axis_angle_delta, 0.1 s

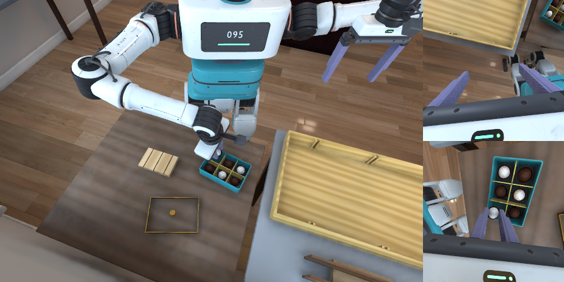R 381 -54 68, -24 14 -96, 82 -50 -28, 26. L 280 329 309, 0 0 -100, 0 -100 0, 128. Base. Camera 774 -105 735, -55 4 -84, 4 100 2

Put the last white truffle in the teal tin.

right position: 0.1 0.0 -1.4; gripper: 2.4
left position: 0.0 0.0 0.0
